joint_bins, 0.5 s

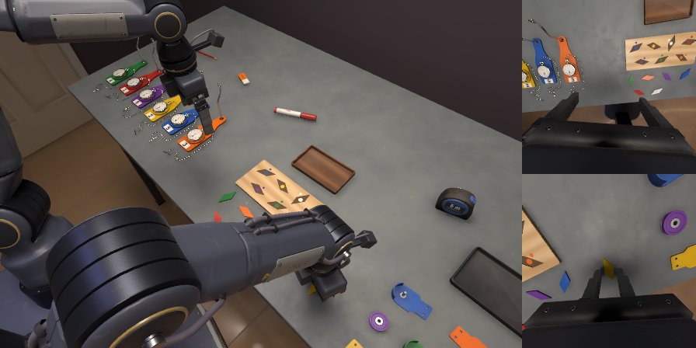R joints -21 44 -25 92 -4 47 14, 510 -186 26, 0 0 -100, -16 -99 0, 28. L joints -15 21 -8 86 -18 77 12, 474 218 220, 0 0 -100, 0 -100 0, 110. Torso joints 474. Camera 345 -344 700, 26 55 -79, 84 -53 -9

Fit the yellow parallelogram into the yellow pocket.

130 132 129 129 129 122 127 66 128 127 128 129 128 128 128 255 128
